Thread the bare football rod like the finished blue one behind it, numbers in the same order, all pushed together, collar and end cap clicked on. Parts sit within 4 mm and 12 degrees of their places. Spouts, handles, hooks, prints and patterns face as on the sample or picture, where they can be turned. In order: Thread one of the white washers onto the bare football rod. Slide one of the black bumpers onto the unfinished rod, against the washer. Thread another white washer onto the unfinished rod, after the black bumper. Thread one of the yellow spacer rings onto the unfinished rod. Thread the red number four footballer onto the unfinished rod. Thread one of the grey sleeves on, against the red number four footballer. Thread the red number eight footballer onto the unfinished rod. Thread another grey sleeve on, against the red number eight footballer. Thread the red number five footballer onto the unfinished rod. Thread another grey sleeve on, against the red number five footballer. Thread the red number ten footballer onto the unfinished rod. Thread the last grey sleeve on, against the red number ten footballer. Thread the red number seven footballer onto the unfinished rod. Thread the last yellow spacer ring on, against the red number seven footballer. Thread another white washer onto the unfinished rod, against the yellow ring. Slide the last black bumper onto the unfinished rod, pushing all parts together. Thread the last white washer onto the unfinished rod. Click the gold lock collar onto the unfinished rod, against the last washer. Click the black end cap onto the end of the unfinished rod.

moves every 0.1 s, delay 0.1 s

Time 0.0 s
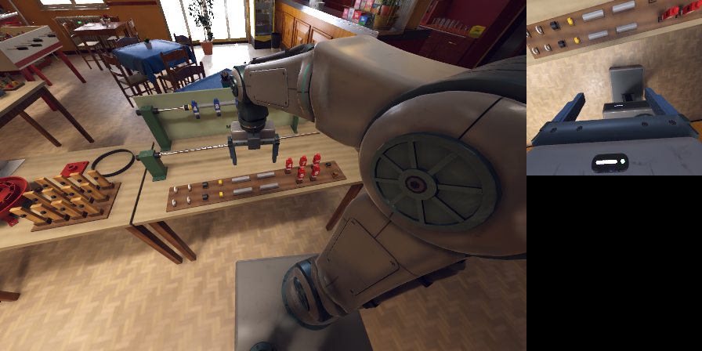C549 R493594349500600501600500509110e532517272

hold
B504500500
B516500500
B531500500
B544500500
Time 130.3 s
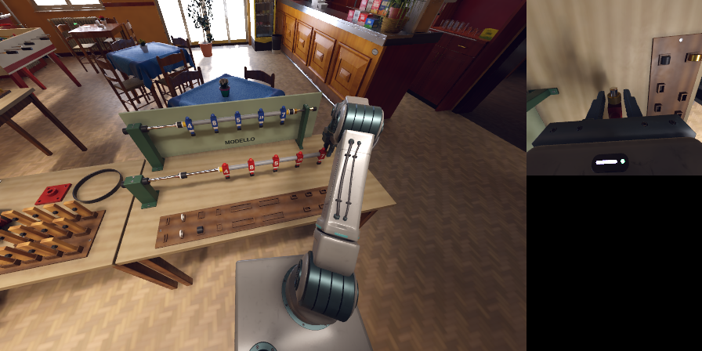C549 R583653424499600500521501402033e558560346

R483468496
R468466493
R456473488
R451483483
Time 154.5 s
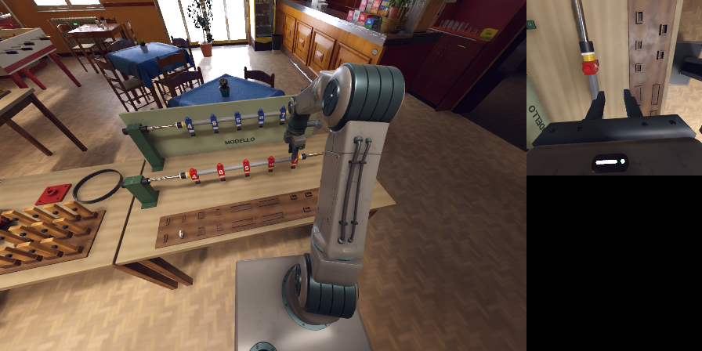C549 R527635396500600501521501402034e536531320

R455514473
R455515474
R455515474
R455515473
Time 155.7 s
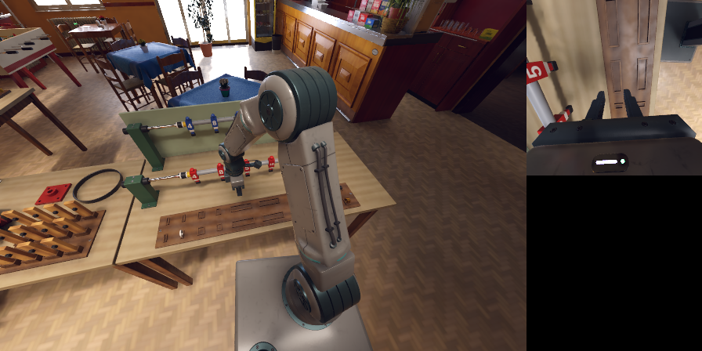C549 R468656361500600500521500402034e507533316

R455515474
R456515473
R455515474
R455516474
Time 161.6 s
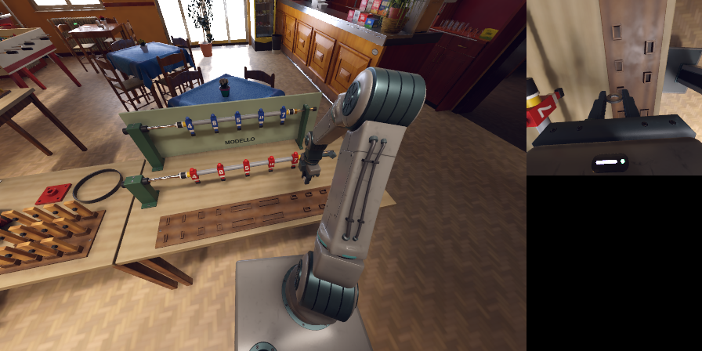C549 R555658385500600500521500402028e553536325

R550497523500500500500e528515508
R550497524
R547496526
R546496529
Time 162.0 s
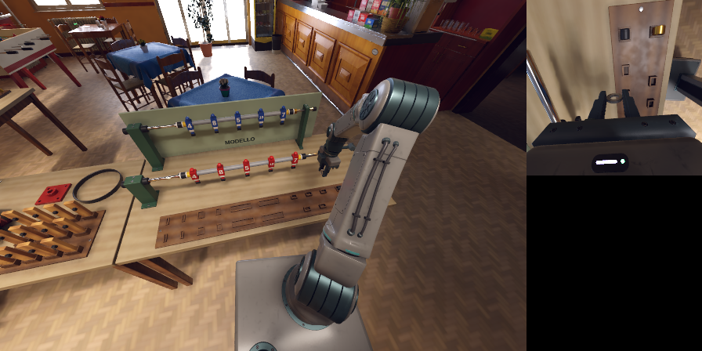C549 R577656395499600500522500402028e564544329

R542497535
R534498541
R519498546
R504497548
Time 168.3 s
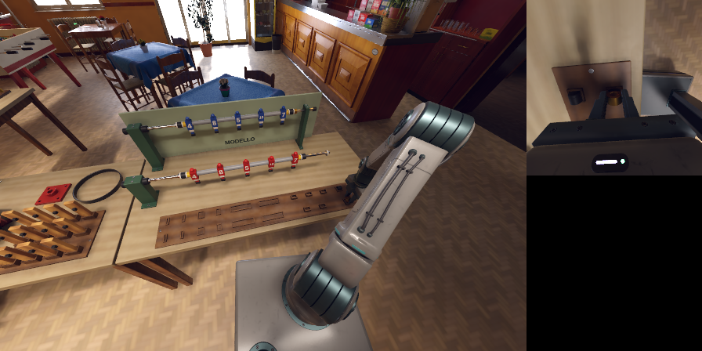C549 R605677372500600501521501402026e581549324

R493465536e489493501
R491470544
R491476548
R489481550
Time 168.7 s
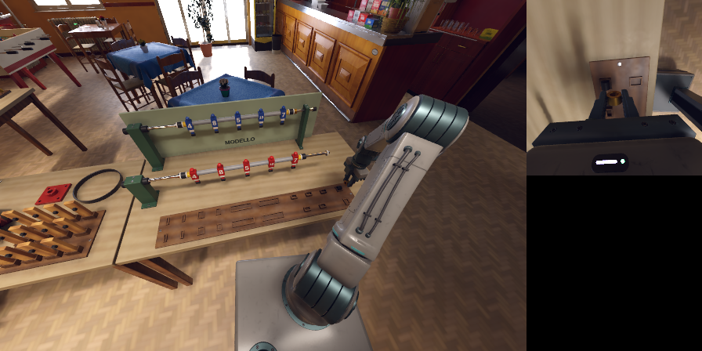C549 R601664390500600500521500402026e576549328

R488484551
R488486552
R488488551
R488488549
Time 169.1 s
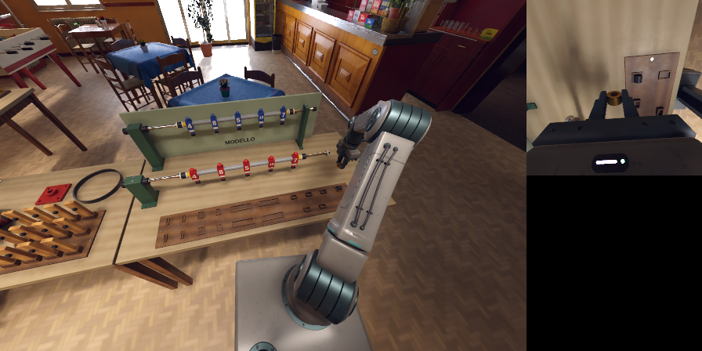C549 R596657412500600500521500402026e572557339

R489490542
R492493531
R495496518
R498498507
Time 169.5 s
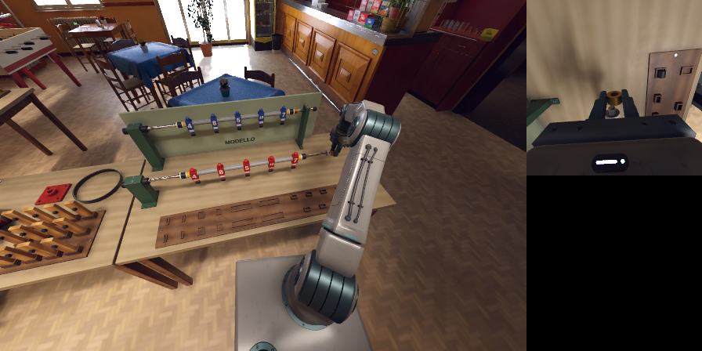C549 R592654426500600500521500402026e568567346

hold
hold
hold
hold
R495499499
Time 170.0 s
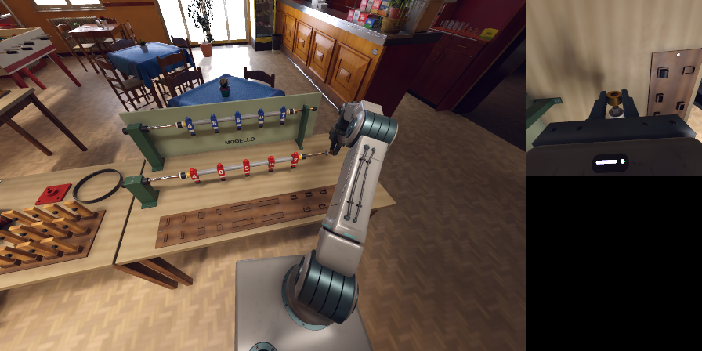C549 R592654426500600501521501402026e568567346

R489499497
R483499496e496491496
R478500495
R471500493
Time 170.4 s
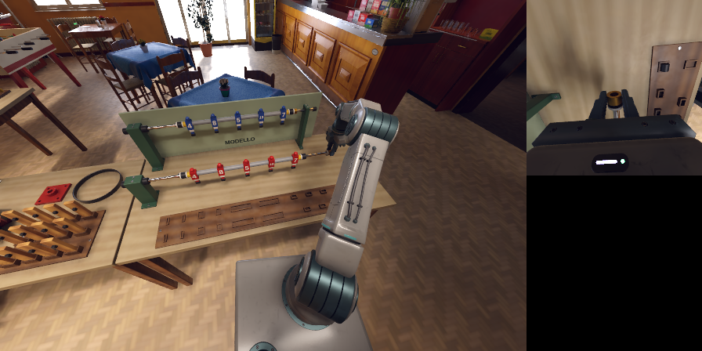C549 R585654425500600501521501402026e566563345

R462500492
R458500491
R460500491
R464499492
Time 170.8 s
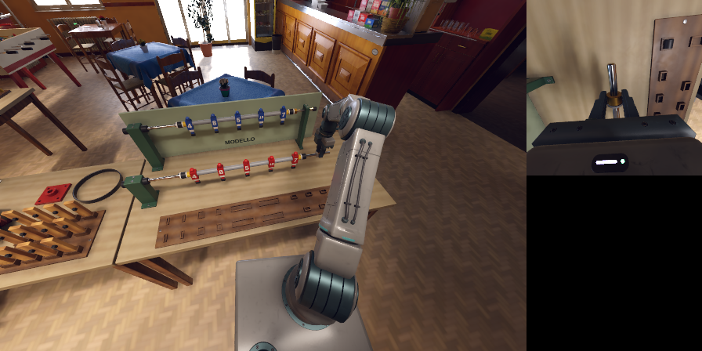C549 R568654421500600501521501402027e558556343

R468499493
R476500495
R484500498
R488500500
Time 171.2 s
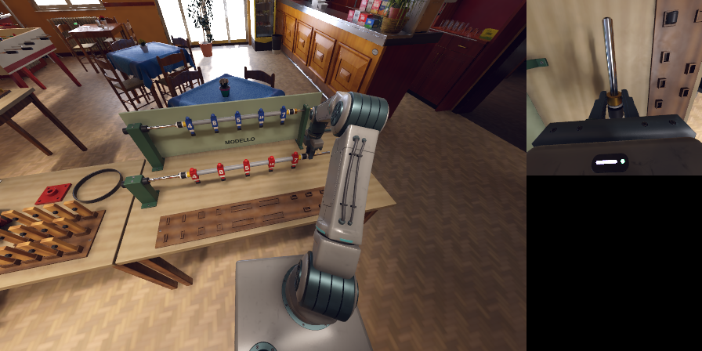C549 R558654419500600501521501402026e553553342

R485500500
R484500500
R485500500
R485500500
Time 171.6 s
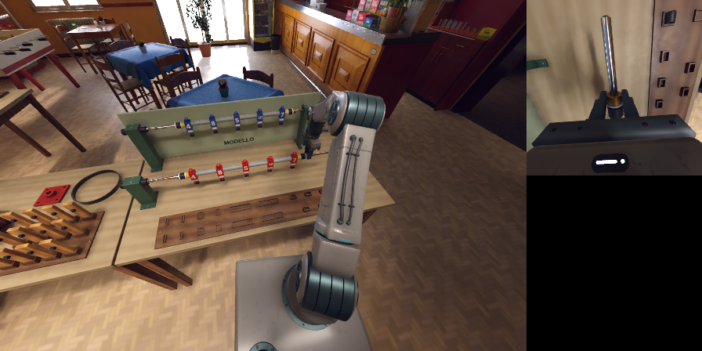C549 R556654419502600501521500402026e550552342

R485500500
R485500500500499503500
R489500500
R494500500
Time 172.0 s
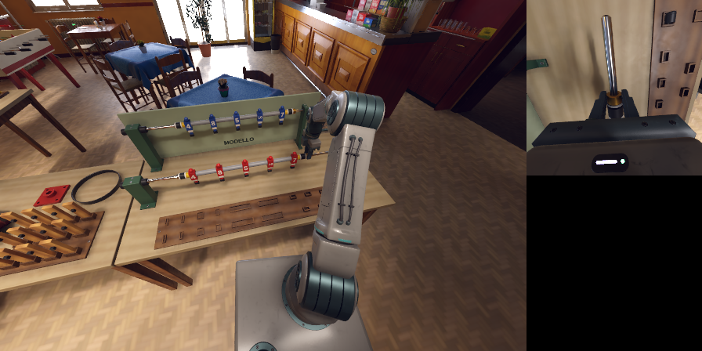C549 R556654419502600501521500402026e550552342

R499500500
R502500500
R503499500
R503499500
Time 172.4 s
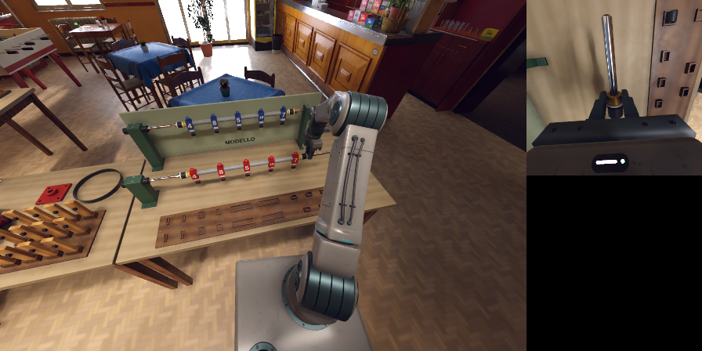C549 R558654419500600501521501402026e553552342

R503499500
R503499500
R504500500500500500510
R502500500500500500509
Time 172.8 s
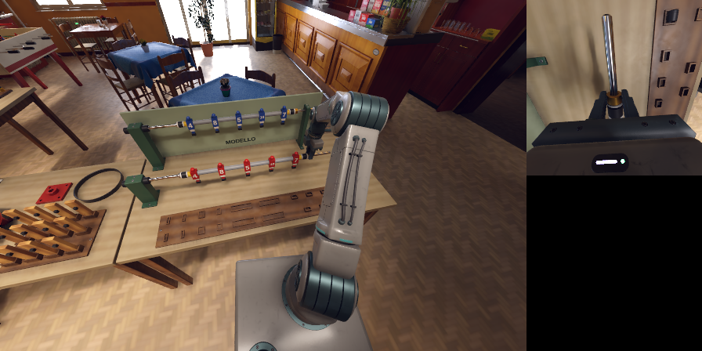C549 R559654419500600501521501402036e553552342

R499500500
R497500500
R497498500
R499489500e502496496
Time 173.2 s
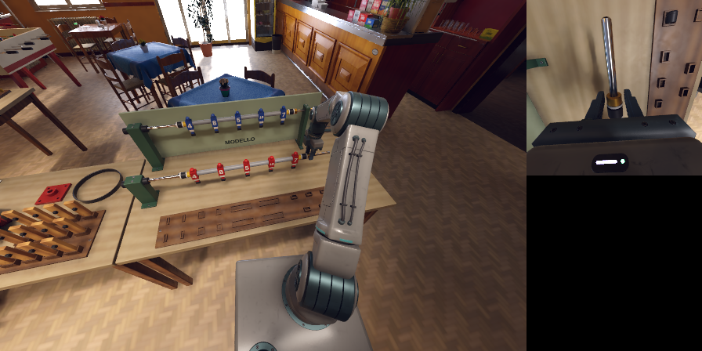C549 R558654419500600501521501402035e553552342

R503479499e504491492
R519475492
R535480485
R543497478
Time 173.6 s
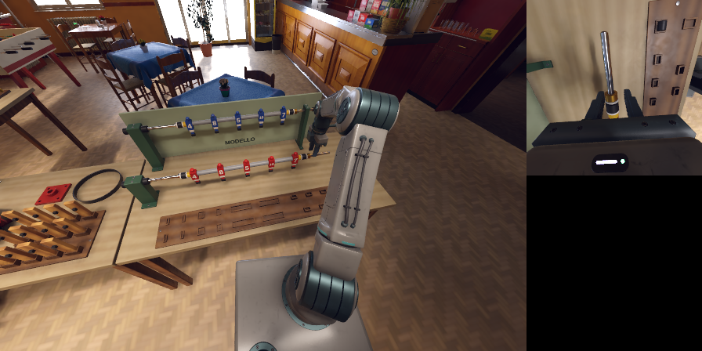C549 R566645416500600501521501402035e557548337

R542514474
R538527473
R535532473
R532536473
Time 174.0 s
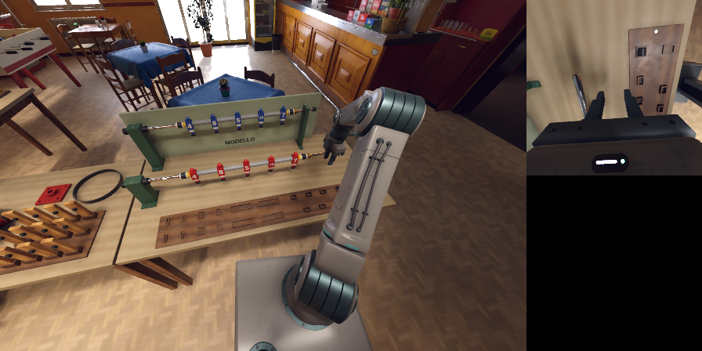C549 R583655404500600501521501402035e565547333

R530537473
R529537474
R528534476e523513498
R521527481
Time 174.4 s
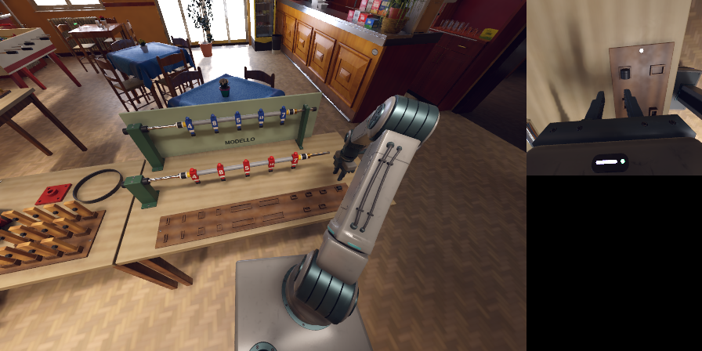C549 R596671393500600501521501402035e574552332

R514517488
R506508494
R502503498
hold
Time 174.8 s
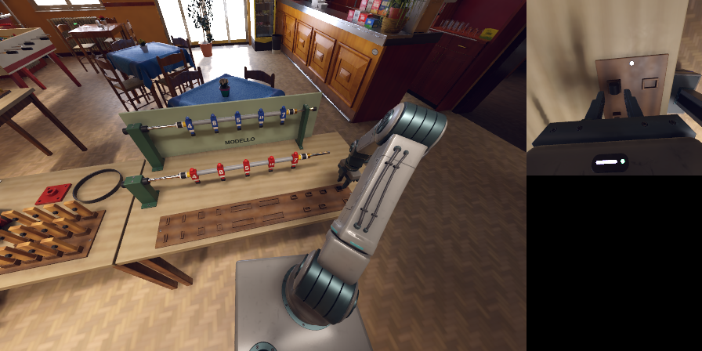C549 R600675390500600501521501402035e578554332

hold
R500506500500500500494
R500514500
R500517500
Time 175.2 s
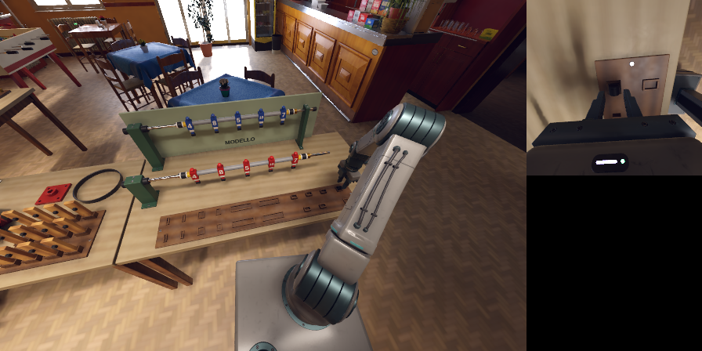C549 R600678390500600501521501402029e578556333

R499515500
R499511500
R500507500
R501503500
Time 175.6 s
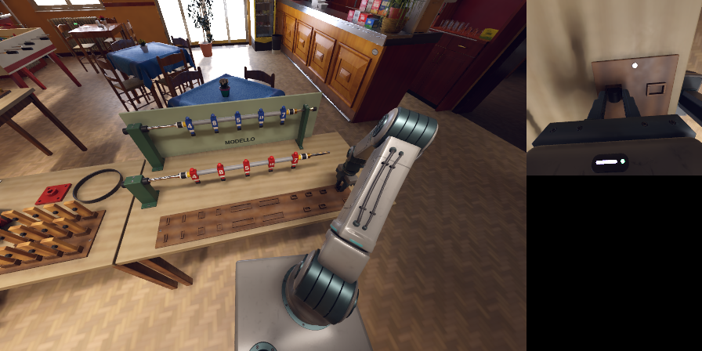C549 R600684390500600501521501402029e579559335

hold
hold
hold
R500500500500500500471
hold
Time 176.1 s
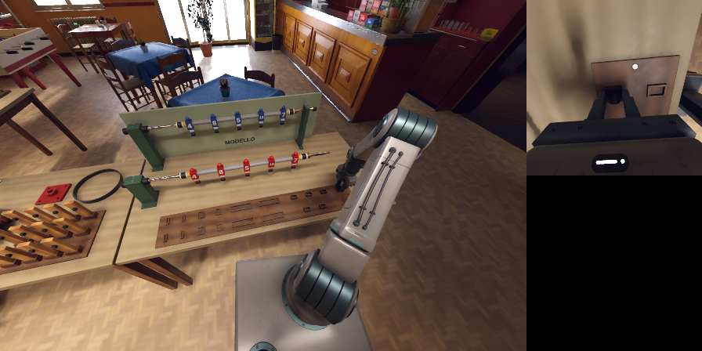C549 R600684390500600501521501402027e579559336

hold
hold
R499494500
R499485500
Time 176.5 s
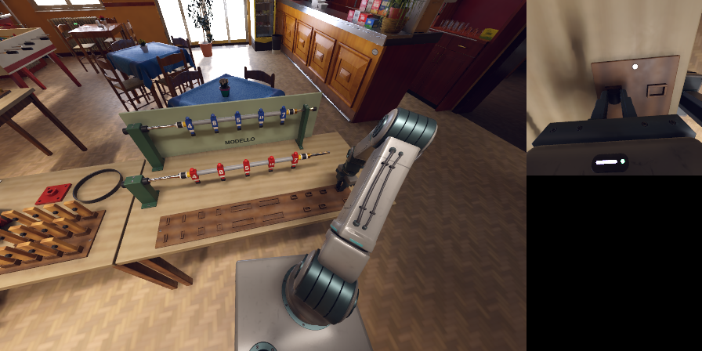C549 R600683390500600501521501402022e579559335

R499473505
R498462512
R496457522
R493460531
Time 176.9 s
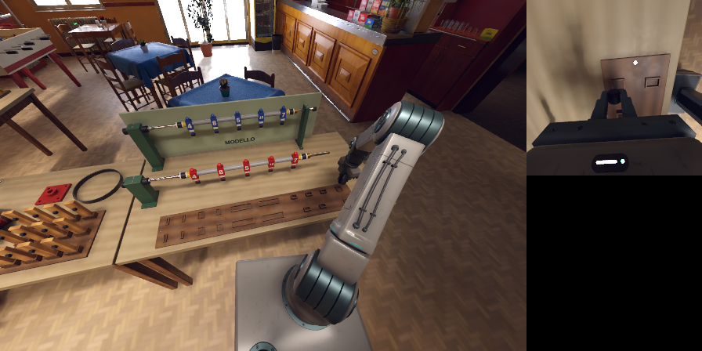C549 R599668395500600501521501402022e575552332

R491467538
R491475543e494512515
R491481546e496520520
R491487547
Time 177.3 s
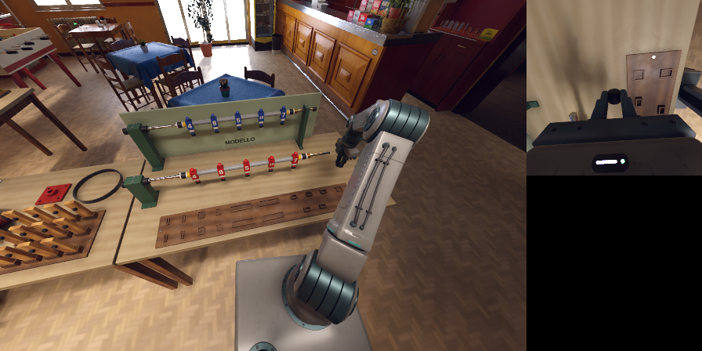C549 R595656413499600500521500402022e571557339

R491493540
R493496529
R497497517
R499499507
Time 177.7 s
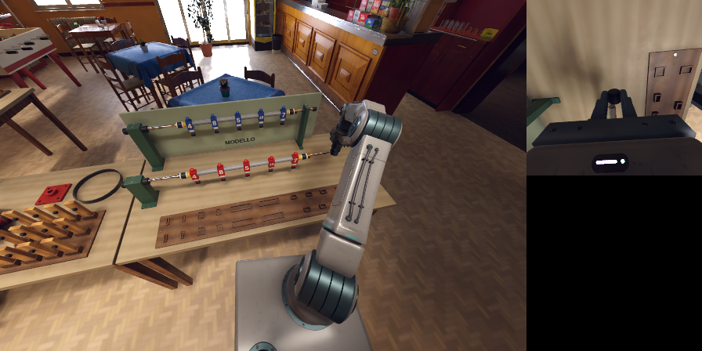C549 R592654426499600500521500402022e569566346

hold
hold
R495500498
R490500497
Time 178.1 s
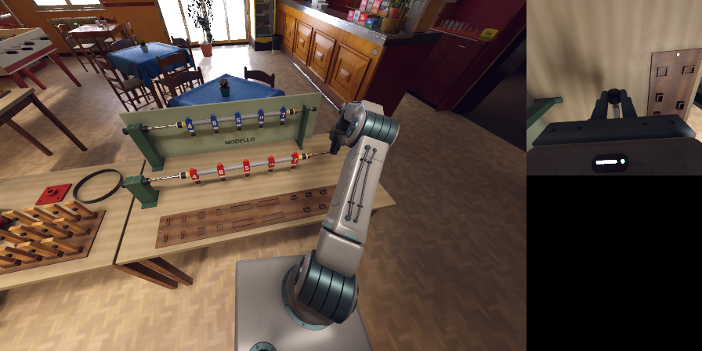C549 R591654426499600501521501402022e568566346

R487499497
R487500497
R487500498
R487500500
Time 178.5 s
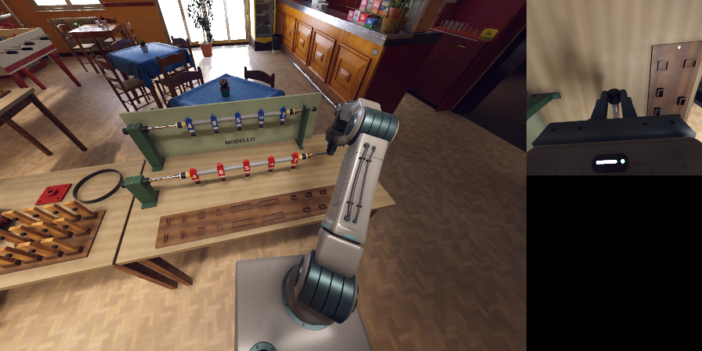C549 R586654425500600501521501402022e566563345

R486500501
R483500501
R483500502
R483500502500499502500
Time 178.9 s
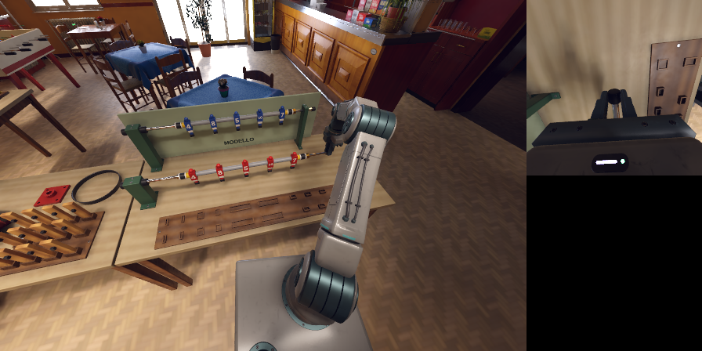C549 R584654425502600501521500402022e563562345

R482500502
hold
hold
R487500501
R493500501
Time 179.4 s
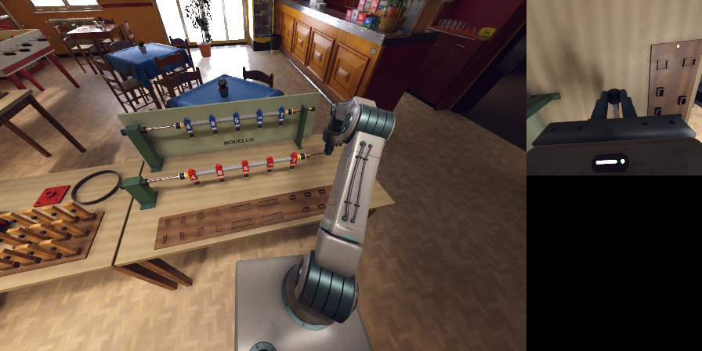C549 R584654425503600501521500402022e563562345

R498500500
R502500500
R502499500
R502499500
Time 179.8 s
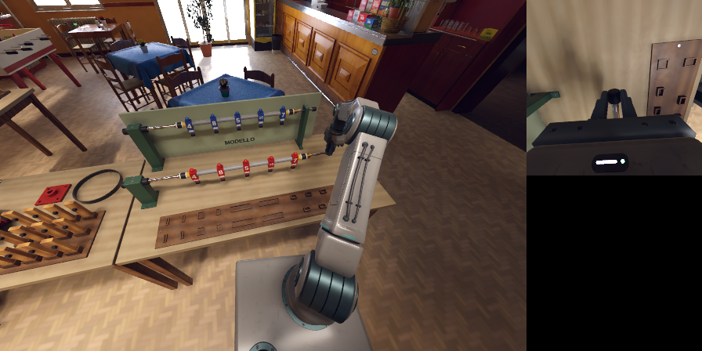C549 R586654425500600500521500402022e565563345

R503499500
R503499500
R503499500500500500538
R502500500
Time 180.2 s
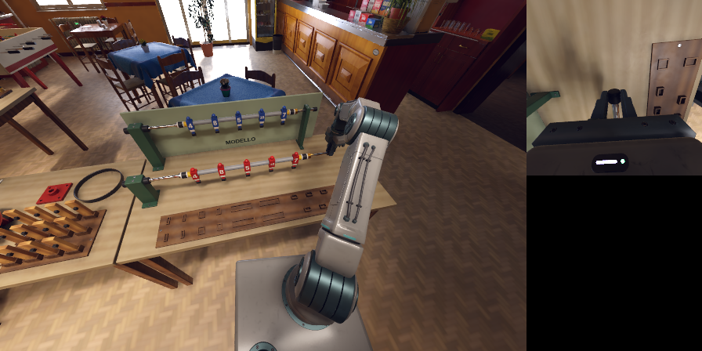C549 R587654425500600501521501402022e566563345

R500500500
R498500500
R497498500
R498489500
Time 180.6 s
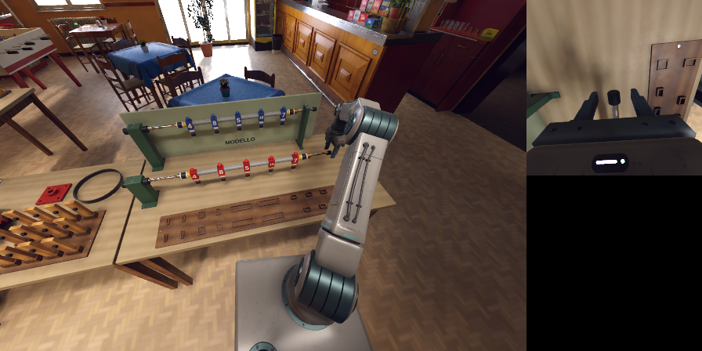C549 R586653425500600501521501402060e566563345

R498476499
R498462493
R498453485e499473479
R498454475e499467472
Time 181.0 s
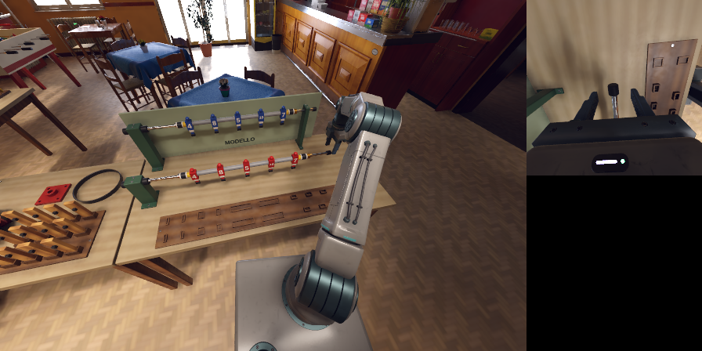C549 R585641423500600501521501402060e564555339

R498461468e496465469
R497472472e494471474
R497482480
R499492490
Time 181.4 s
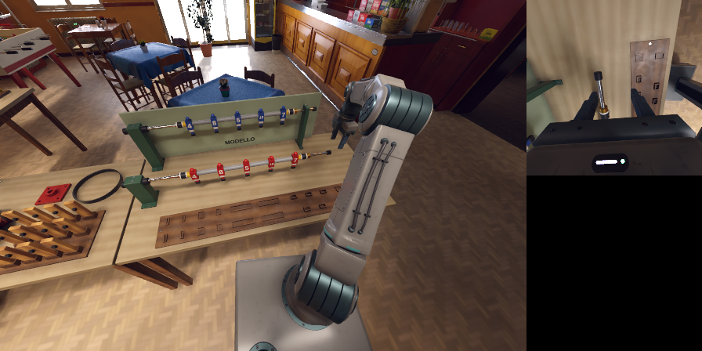C549 R584626411500600501521501402060e562542329

hold
hold
hold
hold
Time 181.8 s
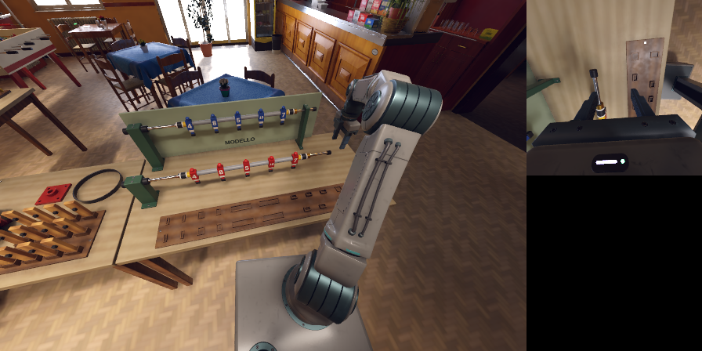C549 R584625409500600501521501402060e562541328

hold
hold
hold
hold
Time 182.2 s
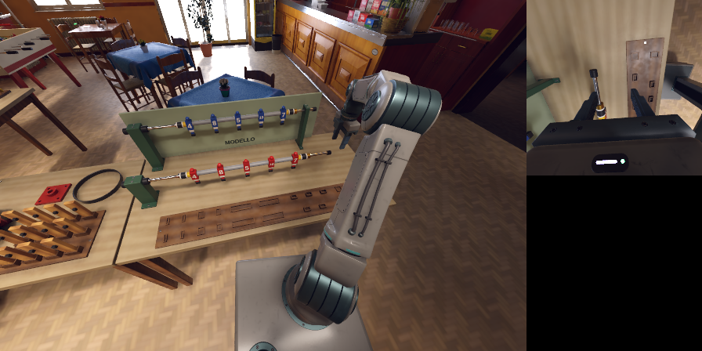C549 R584625409500600500521500402060e562541328

hold
hold
hold
hold
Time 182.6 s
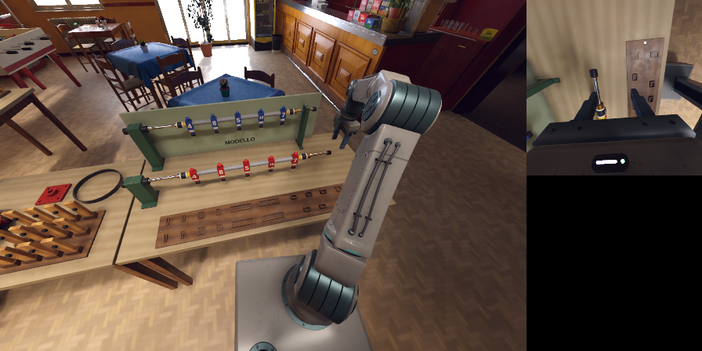C549 R584625409500600501521500402060e562541328

done
